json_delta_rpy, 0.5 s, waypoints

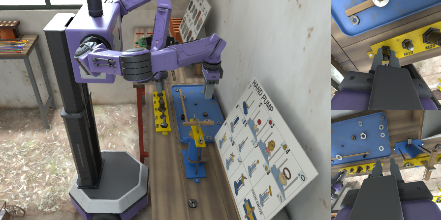R 526 -243 272, 0 0 -100, 9 -100 0, 24. L 329 112 48, 10 -5 -99, -42 -91 0, 20. Base. Camera 339 -1198 931, 1 79 -62, 100 0 2

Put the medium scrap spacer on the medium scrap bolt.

{"right": {"position": {"x": 0.0, "y": 0.0, "z": 0.2}}, "left": {"position": {"x": 0.0, "y": 0.0, "z": -9.3}, "rotation": {"roll": 0.5, "pitch": 0.5, "yaw": 0.1}, "grip": 0.15}, "base": {"forward": 0.1, "left": 0.0, "turn_left": 0.0}}
